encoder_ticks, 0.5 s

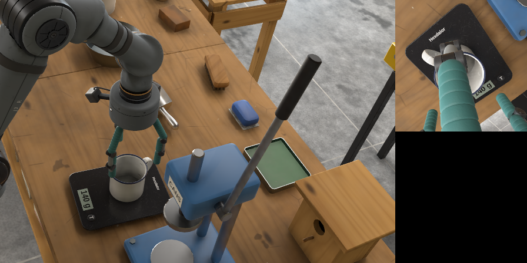R joints 9 -19 22 113 -15 53 -3, 543 37 139, 1 -1 -100, 1 -100 1, 107. Torso joints 841. Camera 196 -655 1055, 42 56 -72, 88 -45 16
2146,1827,2297,3328,1882,2647,2015,107,841

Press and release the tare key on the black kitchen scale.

2181,1814,2238,3433,1918,2625,1978,67,841
